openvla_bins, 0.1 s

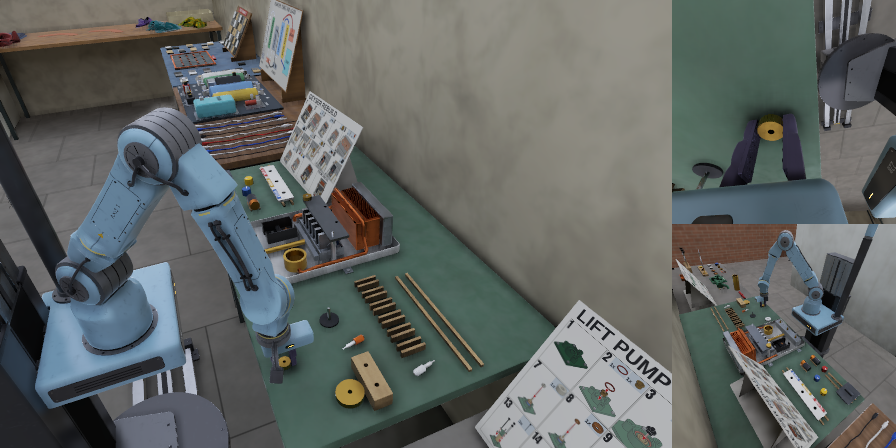R -122 298 908, 3 82 57, -92 24 -30, 26. Base. Camera 772, -3 -82 -57

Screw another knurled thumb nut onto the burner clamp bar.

129 121 127 128 125 126 0 128 128 128
